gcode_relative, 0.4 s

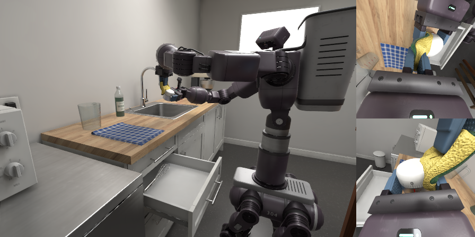R 659 128 479, 4 100 2, 89 -5 46, 63. L 688 132 552, 13 -12 -98, -99 1 -13, 12. Camera 110 1136 643, 41 -87 -26, -90 -43 1

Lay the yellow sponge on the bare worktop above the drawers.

T1 G91 G1 X0.0 Y0.0 Z0.0 A0.0 B0.0 C0.0 S52.9
T2 G91 G1 X0.2 Y0.3 Z0.5 A0.0 B0.0 C0.0 S5.8
